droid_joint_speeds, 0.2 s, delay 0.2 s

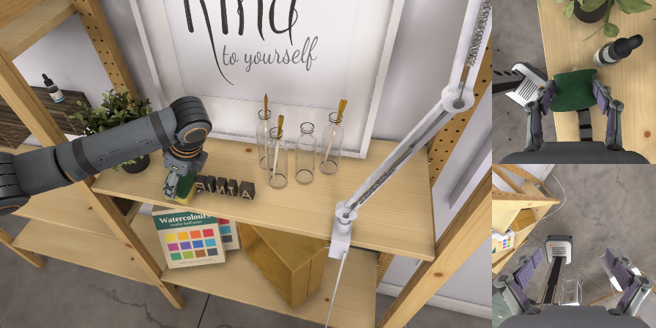R joints 56 0 59 0 -116 0, 641 -216 239, 0 0 -100, 0 -100 0, 106. L joints -9 35 104 18 -108 135, 334 426 28, -23 30 -93, 77 64 2, 67. Torso joints 930. Camera 298 -91 612, 25 61 -75, 87 -48 -10

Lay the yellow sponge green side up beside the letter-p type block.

[0.00, 0.00, 0.00, 0.00, 0.00, 0.00, 0.00, -0.22, -0.09, 0.28, -0.09, -0.06, 0.13, 0.38, 0.000]
